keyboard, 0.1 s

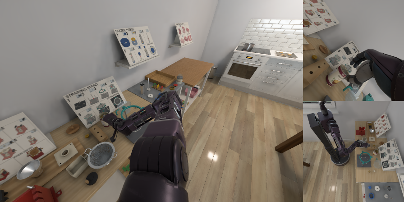R -279 522 409, -39 80 46, -73 -57 37, 30, tips 13 18 105, 20 60 105, 5 61 105, -8 34 56, -18 33 50. Base. Head -77 40. Camera 1510, 0 65 76, 100 0 0

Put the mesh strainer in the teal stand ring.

> d6 f5 s22 i1 e1 j2 ring 0 0 -1
